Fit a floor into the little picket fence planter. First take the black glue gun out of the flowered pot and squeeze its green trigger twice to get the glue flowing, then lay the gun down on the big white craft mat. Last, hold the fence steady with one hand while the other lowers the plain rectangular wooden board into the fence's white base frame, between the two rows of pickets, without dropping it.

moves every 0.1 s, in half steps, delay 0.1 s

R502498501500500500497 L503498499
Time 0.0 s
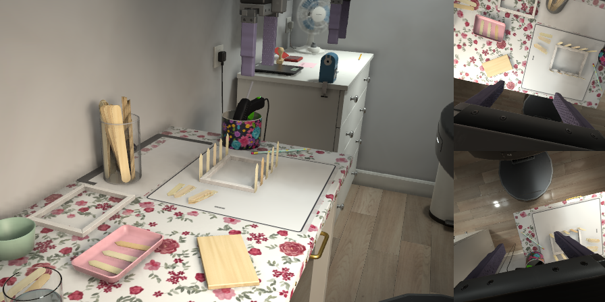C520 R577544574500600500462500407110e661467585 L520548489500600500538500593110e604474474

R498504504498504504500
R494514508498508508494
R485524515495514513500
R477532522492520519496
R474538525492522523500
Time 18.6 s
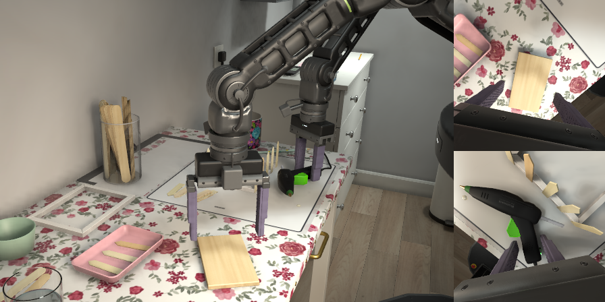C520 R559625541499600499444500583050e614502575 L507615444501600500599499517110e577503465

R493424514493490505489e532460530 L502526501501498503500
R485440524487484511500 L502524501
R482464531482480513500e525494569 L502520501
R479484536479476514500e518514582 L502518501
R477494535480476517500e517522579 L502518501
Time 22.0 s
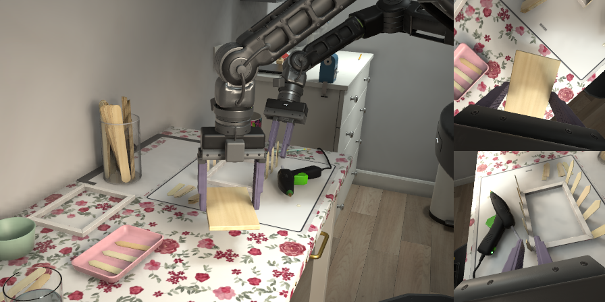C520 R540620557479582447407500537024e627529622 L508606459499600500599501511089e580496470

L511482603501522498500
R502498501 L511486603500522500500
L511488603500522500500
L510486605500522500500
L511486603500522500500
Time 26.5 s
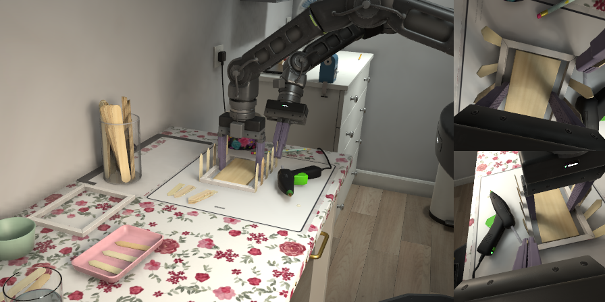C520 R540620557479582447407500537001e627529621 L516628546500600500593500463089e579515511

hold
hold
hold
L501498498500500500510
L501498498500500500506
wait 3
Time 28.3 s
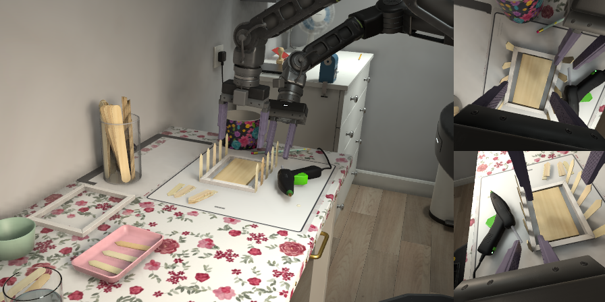C520 R540620558479582447407500537039e627529621 L516604546494600503593507463095e585500507

R515450532 L530436482504500509500
R517436541500500500500 L532450483503500506500
R518436539 L525464486
R515444535 L519476490501500503500
R511458526 L511488492
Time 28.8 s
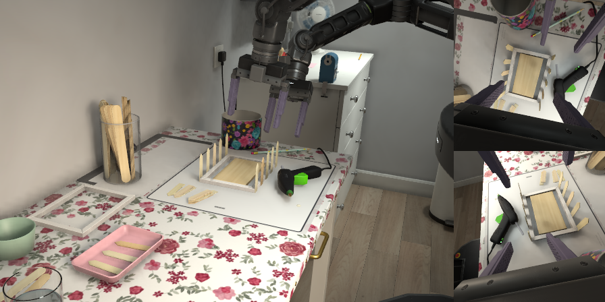C520 R544605567479582447407500537077e634521626 L523590542488599506592514463110e595484499

R508470515
R505484507
R504494502
hold
hold
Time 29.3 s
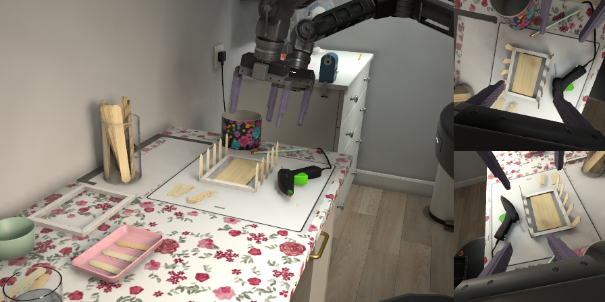C520 R546600571479582447407500537077e638518628 L524589542487599506592514463110e597483497

hold
hold
hold
hold
hold
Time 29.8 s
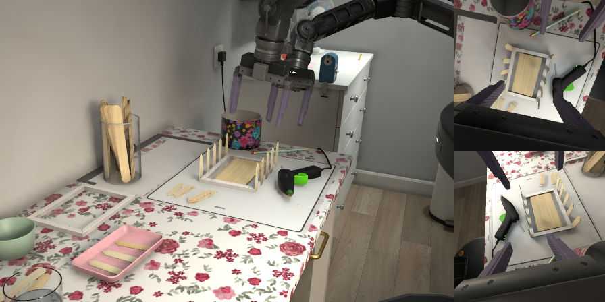C520 R546600570479582447407500537077e638518628 L524589542487599506592514463110e597483498

hold
hold
hold
hold
hold
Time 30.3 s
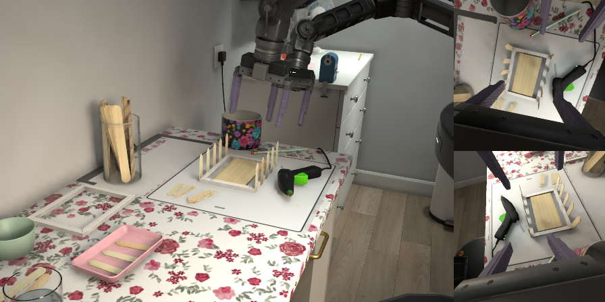C520 R546600570479582447407500537077e638518628 L524589542487599506592514463110e597483498

done
